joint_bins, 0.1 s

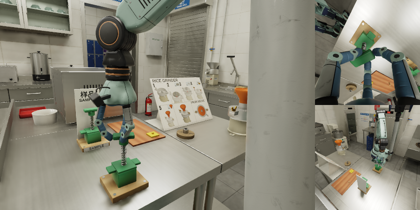R joints -44 7 117 -8 51 30, 280 270 160, 0 0 -100, 95 31 0, 26, tips 0 -22 146, 18 10 146, -18 11 146. Torso joints 254. Base. Camera -150 365 356, 87 -42 -24, -43 -90 4

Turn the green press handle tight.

129 128 129 127 127 173 20 128 128 128 128 128 128 128 128 128 128 128 128 128
